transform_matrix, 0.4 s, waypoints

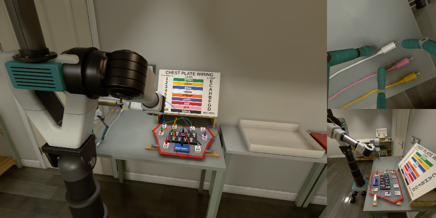R 397 142 885, -3 0 -100, -51 86 1, 50, tips 0 -22 201, 39 22 199, -24 14 201. Base. Camera -415 -365 1549, 88 12 -46, 14 -99 2
matrix: -0.857 -0.515 -0.032 0.397 -0.515 0.857 -0.004 0.142 0.030 0.013 -0.999 0.885; gripper: 0.050; thumb: 0.000 -0.022 0.201; index: 0.039 0.022 0.199; middle: -0.024 0.014 0.201
base: 0.000 0.000 0.000

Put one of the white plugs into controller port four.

matrix: -0.859 -0.510 -0.034 0.405 -0.511 0.860 0.006 0.142 0.026 0.022 -0.999 0.865; gripper: 0.041; thumb: 0.000 -0.014 0.201; middle: -0.017 0.009 0.201
